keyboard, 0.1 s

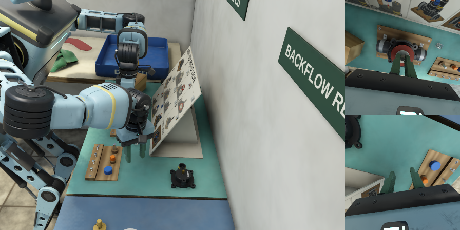R -73 658 759, 0 100 0, -84 0 -54, 40. L -125 606 1007, 0 100 1, 3 1 -100, 12. Base. Camera 703, 4 54 84, 100 -8 0

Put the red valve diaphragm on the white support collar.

L> f2 x5
